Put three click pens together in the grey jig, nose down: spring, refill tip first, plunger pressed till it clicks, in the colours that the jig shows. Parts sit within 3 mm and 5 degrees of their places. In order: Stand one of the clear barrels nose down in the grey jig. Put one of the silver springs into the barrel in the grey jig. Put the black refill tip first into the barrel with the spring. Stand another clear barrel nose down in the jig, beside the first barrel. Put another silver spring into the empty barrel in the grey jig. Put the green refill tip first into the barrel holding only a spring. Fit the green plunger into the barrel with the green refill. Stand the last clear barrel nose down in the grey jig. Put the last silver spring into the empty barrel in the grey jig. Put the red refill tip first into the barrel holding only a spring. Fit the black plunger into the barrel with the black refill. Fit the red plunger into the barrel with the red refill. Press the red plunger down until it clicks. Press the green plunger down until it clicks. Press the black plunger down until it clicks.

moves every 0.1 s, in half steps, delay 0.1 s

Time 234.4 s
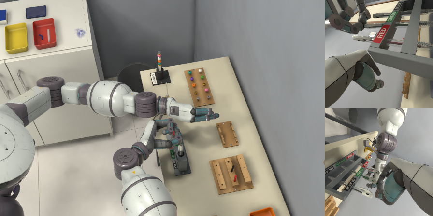C554 R501825455595519524476499597000t524548633i528566635m509555584e499797313 L530837482593531520464568564007t521461654i523422655m509445593e366859529

hold
Ri500498500
hold
hold
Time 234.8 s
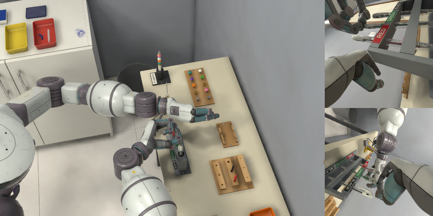C554 R501825455595519524476499597000t524548633i528566635m509555583e499797313 L530837482593531520464568564007t521461654i523422655m509445593e366859529

hold
R500502504
R495502509
R490502506
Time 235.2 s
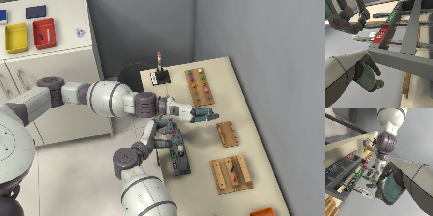C554 R501825456595519524476499597000t523547633i528566635m509555583e499797314 L530837482593531520464568564007t521461654i523422655m509445593e366859529

R488502498
R491502491
R498502487
R506502489
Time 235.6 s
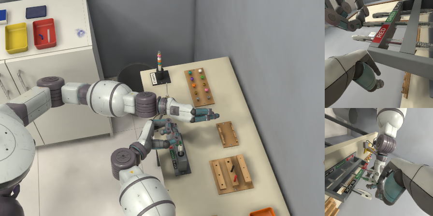C554 R499826454595519524476499597000t524547634i528566636m509555583e499798313 L530837482593531520464568564007t521461654i523422655m509445593e366859529

R511502492
R513502500
R511502508
R504502514e503494515
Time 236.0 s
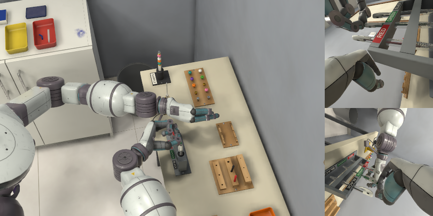C554 R501825454595519524476499597000t524548633i528567636m509555583e498798312 L530837482593531520464568564007t521461654i523422655m509445593e366859529

R498502512
R494502508
R488500501
R489502494
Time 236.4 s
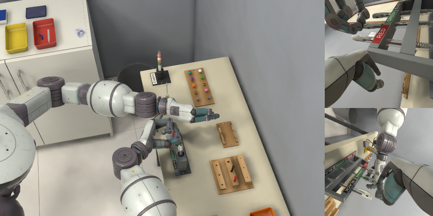C554 R500826456595519524476499597000t524547633i528566635m509555583e499797314 L530837482593531520464568564007t521461654i523422655m509445593e366860529

R494502490
R504502488
R510500490
R513500498
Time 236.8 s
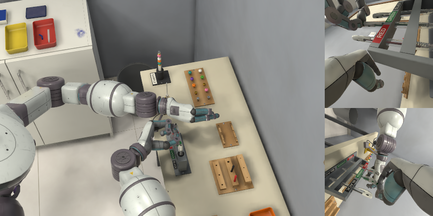C554 R499826454595519524476499597000t524547634i528567636m509555583e499798313 L530837482593531520464568564007t521461654i523422655m509445593e366860529

R512500507
R508500511
R502502513
R494502511
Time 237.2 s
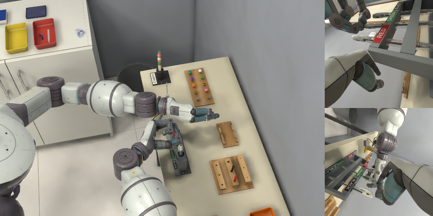C554 R501826455595519524476499597000t524548633i528567635m509555583e499798313 L530837482593531520464568564007t521461654i523422655m509445593e366860529

R490502506e502496510
R488502498
R491500491
hold
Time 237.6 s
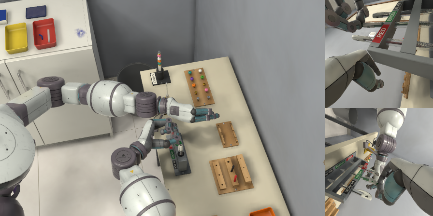C554 R499826455595519524476499597000t523547634i528567636m509555583e499797314 L530837482593531520464568564007t521461654i523422655m509445593e366859529

R497500496
Rt502504498i500499499
hold
R500500500i500498499
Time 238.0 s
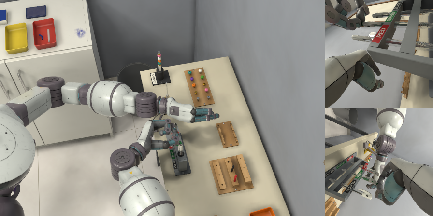C554 R498826455595519524476499597000t524548633i527568636m509555583e499798314 L530837482593531520464568564007t521461654i523422655m509445593e366859529

hold
hold
Ri501497498
hold
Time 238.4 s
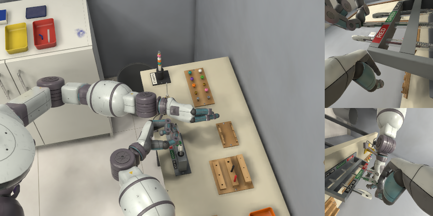C554 R498826455595519524476499597000t525548633i527568636m509555583e499798314 L530837482593531520464568564007t521461654i523422655m509445593e366859529

hold
hold
hold
hold
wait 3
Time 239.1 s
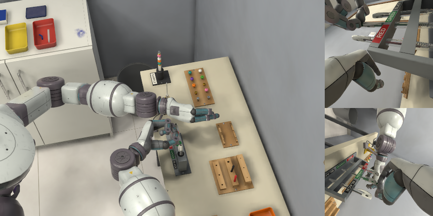C554 R498826455595519524476499597000t525548633i528568636m509555583e499798314 L530837482593531520464568564007t521461654i523422655m509445593e366859529

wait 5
R505502496
R511502492
R514500494
R514498503t499501500i500497499
R512500511t499501500i500498500
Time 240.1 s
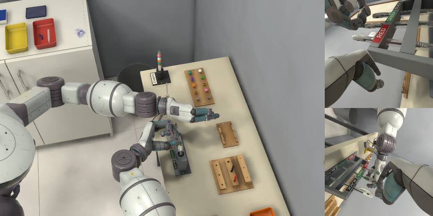C554 R500826454595519524476499597000t525550632i528566634m509555583e498798312 L529837482593531520464568564007t521461654i523422655m509445593e366859529

R509502516
R502502513
R499502506
R496502498e501494503
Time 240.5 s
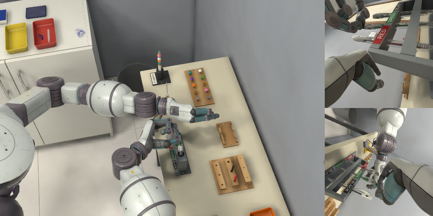C554 R499825456595519524476499597000t524549632i528566635m509555583e499798314 L529837482593531520464568564007t521461654i523422655m509445593e366859529

R496500491
R500500487i500498499
R507498488t500502499
R514500496
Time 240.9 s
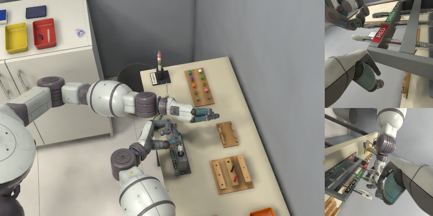C554 R499826454595519524476499597000t524549633i528566635m509555583e499797313 L530837482593531519464568564007t521461654i523422655m509445593e366860529

R515500506
R512500511t500501500i500499501
R508502515i500500501m500500501
R502502513501500498500
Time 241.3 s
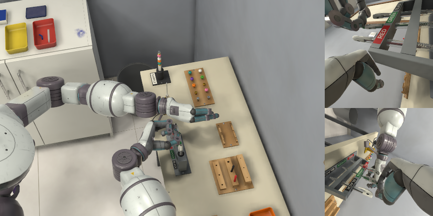C554 R500826455595519524476499597000t524548633i528564633m509555583e499798313 L529837482593531520464568564007t521461654i523422655m509445593e366860529

R498502508
R497502501t501504499i500499500
R497500494m500500499
R501500489
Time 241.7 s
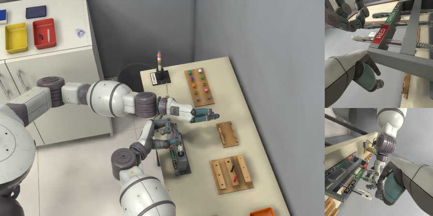C554 R499826455595519524476499597000t524549633i528565635m509555584e499798314 L530837482593531520464568564007t521461654i523422655m509445593e366860529

R508500489
R514500496e498494490
R514500503e500490500
R512500511
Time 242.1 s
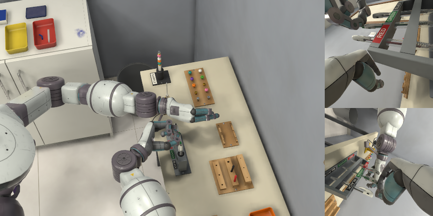C554 R500826454595519524475499597000t524549633i528565633m509555583e498797312 L529837482593531520464568564007t521461654i523422655m509445593e366859529

R509502516
R503502515t500502499i499500501
R498504508i500500501m500500501
R496504500
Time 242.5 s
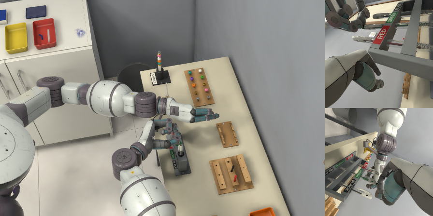C554 R499825455595519524476499597000t524547633i528564633m509555583e499798314 L530837481593531520464567564007t521461654i523422655m509445593e366860529

R494502494t501504499m499500500
R497500494m500500499
hold
hold
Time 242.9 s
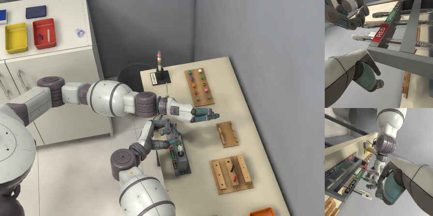C554 R499826455595519524476499597000t524549633i528565634m509555583e499798313 L530837482593531520464568564007t521461654i523422655m509445593e366860529

R500500500
hold
Rt501501499i500499500
R500498500m500500501
R498492499t500499500i499502500m500500503 L499496502
R496484500t500495500i499507500m500500507 L498492504503502499500
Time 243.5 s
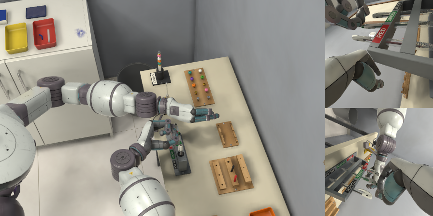C554 R499825454595519524476499597000t524548633i528566635m509555584e499798313 L530837482593531520464568564007t521461654i523422655m509445593e366859529

R498474499499500502500t500492501i499510501m500500503 L497484505504504500500
R505468498m500500503e499468493 L496478507504506500500
R521472491499502506500t500496500m500500504 L494468511505508503500
R539482482501502512500 L492460514507508504500
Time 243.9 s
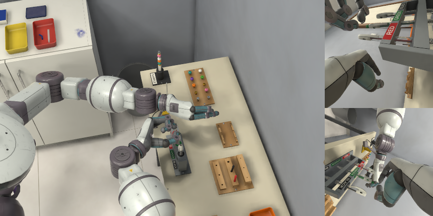C554 R500820454595520524476499597004t524541634i527576636m509554590e498793312 L529833483594531517466565568007t521461654i523422655m509445593e365851534

R561494471500502516500 L491450518508510502500
R577500462499504518500 L491446518510512503500
R587504456500504521500e482484427 L489444521512512504500
R591506453502504522500e480482432 L485444524513510505500
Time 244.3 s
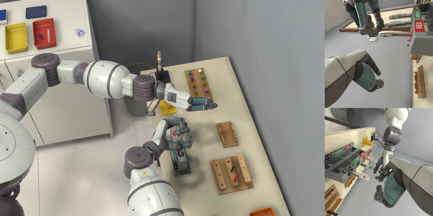C554 R514820447592532521479496598004t524540633i527576636m509554592e496790300 L527822486594531513470560575007t521461654i523422655m509445593e364832543

R596506452502504522500e479480434 L478454524517506507500
R596506452499504522500 L472462523520500506500
R595514454499504522500 L469482520520494509500
R592522456501504523500 L472496514519490508500
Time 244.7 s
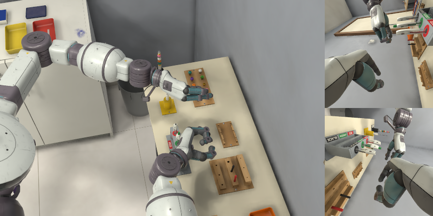C554 R533822437587546519483492598004t524540633i527576636m509554592e492786288 L521815491593533517468548582007t521461654i523422655m509445593e359811549

R577546466500504521500 L477504513517490507500
R559566479500502516500e498518492 L482508508513490505500
R538580493500502509500e503532506 L488504505509492505500
R523578499500502504500e503540506 L492504502505496503500e495498502
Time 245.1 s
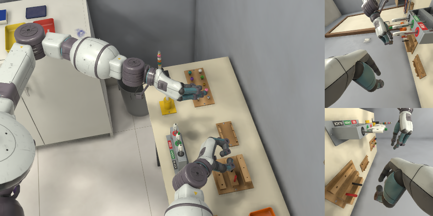C554 R546834432581555517486490598004t524540633i527576636m509554592e491790285 L517816494590534526461539583007t521461654i523422655m509445593e356805550

R510562503501500503500 Le498504499
R504542500501500503500
R502518501
L498502499
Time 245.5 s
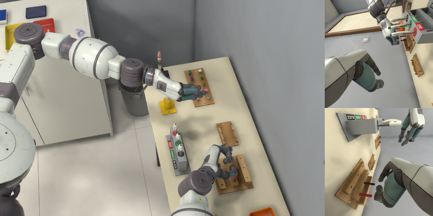C554 R548843432580557517486490598004t524540633i527576636m509554592e491795286 L517816494590534527460538584007t521461654i523422655m509445593e355806550

hold
hold
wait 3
R502506501
R502512501
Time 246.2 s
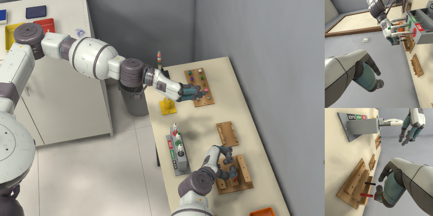C554 R548844432580557517486490598004t524540633i527576636m509554592e491795286 L517816494590534527460538584007t521461654i523422655m509445593e355806550

R502520501
R502522501
R502520501
R502516501
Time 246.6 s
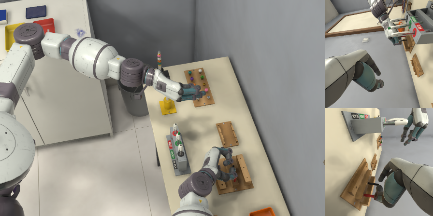C554 R548848432580557517486490598004t524540633i527576636m509554592e491799287 L517816494590534527460538584007t521461654i523422655m509445593e355806550

hold
hold
hold
hold
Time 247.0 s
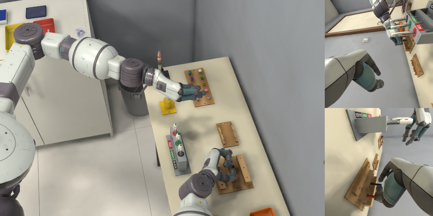C554 R548849432581557517486490598004t524540633i527576636m509554592e491799287 L517816494590534527460538584007t521461654i523422655m509445593e355806550

Rt500503500i500498499
Rt500506500i500494499
Rt500506500i500495500
Ri501495500
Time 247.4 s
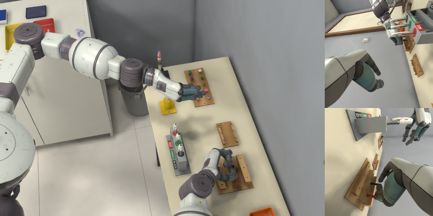C554 R548849432581557517486490599000t524544633i527572635m509554592e491799287 L517816494590534527460538584007t521461654i523422655m509445593e355806550

R502502501t500503500i501495500
Rt500503500i501495500
Rt500499500i500500499
Rt500501498i500498498m500500499
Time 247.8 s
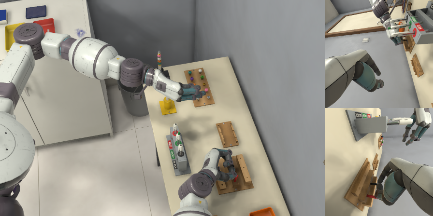C554 R548849432581557517486490599000t525546634i528568636m509554592e491800287 L517816494590534527460538584007t521461654i523422655m509445593e355806550

Rt500504497i500496497m500499496
hold
Ri501496498m500500496
R500494500m500500496
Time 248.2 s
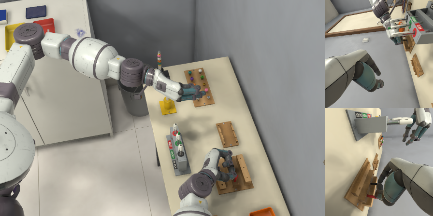C554 R548849432581557517486490599000t524546633i527569635m509554588e491800287 L517816494590534527460538584007t521461654i523422655m509445593e355806550

R498484499t500503499i500497499m500500496
R498468499t500501500i500499499m500500496
R498452499
R499430502m500501498e500444500
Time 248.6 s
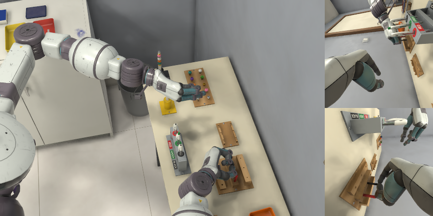C554 R548844432581557517486490598000t524546633i527569635m509554583e491796286 L517816494590534527460538584007t521461654i523422655m509445593e355806550

R499410502500498500500t500502499i500497499m500501500
R494396503
R485396503499498502500
R463404510497498501500
